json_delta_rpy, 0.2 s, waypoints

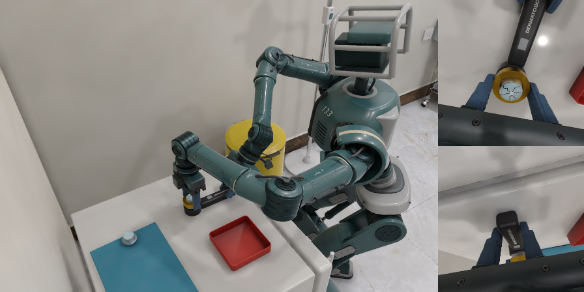R 409 248 24, 45 37 -81, -64 77 0, 30. L 503 327 49, 0 1 -100, -69 73 0, 53. Base. Camera 242 1095 892, 17 -76 -62, -98 -19 -3

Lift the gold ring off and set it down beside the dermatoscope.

{"right": {"position": {"x": -0.3, "y": -0.2, "z": 0.1}, "rotation": {"roll": -0.1, "pitch": 0.1, "yaw": 0.0}, "grip": 0.14}, "left": {"position": {"x": 0.7, "y": -0.3, "z": 24.1}, "rotation": {"roll": 0.0, "pitch": -0.1, "yaw": -1.0}, "grip": 0.38}, "base": {"forward": -0.2, "left": 0.0, "turn_left": 0.0}}
